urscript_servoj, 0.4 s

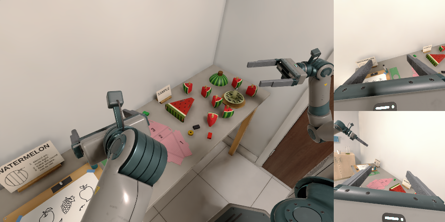R joints 16 32 18 141 -89 70 -11, 488 -195 355, 53 85 -7, 85 -53 -2, 128. L joints 57 93 -28 141 67 -71 -127, 522 436 415, 85 2 -52, 1 -100 -3, 128. Torso joints 661. Base. Camera 159 476 798, 57 -39 -72, -56 -83 1
servoj([0.2758, 0.5597, 0.3160, 2.4538, -1.5592, 1.2245, -0.1838]) # right
rq_move(0) # right
servoj([0.9905, 1.6161, -0.4895, 2.4614, 1.1649, -1.2319, -2.2080]) # left
rq_move(0) # left
set_torso([0.661])
set_base([0.000, 0.000, 0.0000])

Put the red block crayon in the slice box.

servoj([0.2735, 0.5602, 0.3196, 2.4524, -1.5560, 1.2242, -0.1864]) # right
servoj([0.9928, 1.6097, -0.4855, 2.4628, 1.1666, -1.2404, -2.2086]) # left
set_base([0.015, 0.109, -0.0873])
